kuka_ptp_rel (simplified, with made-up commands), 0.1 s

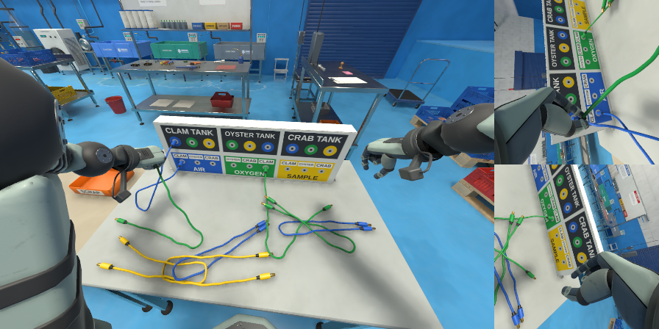R joints 160 51 51 109 67 -18 -63, 478 -275 1076, 8 -19 -98, 91 42 -1, 10, tips 13 23 105, 13 56 105, 5 37 63, -8 34 55. L joints 158 -9 -49 123 -55 5 -68, 492 341 1016, 44 40 -81, -73 68 -6, 0, tips 10 -29 105, 14 -45 106, 6 -38 52, -9 -36 47. Torso joints 628. Base. Head 7 41. Camera 136 9 1369, 74 9 -66, 12 -99 0

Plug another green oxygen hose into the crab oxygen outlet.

R: GRIP(9.8)
L: PTP_REL {A1 -0.33, A2 -0.83, A3 2.38, A4 -1.42, A5 -0.86, A6 -0.20, A7 0.06}
L: GRIP(0.3)
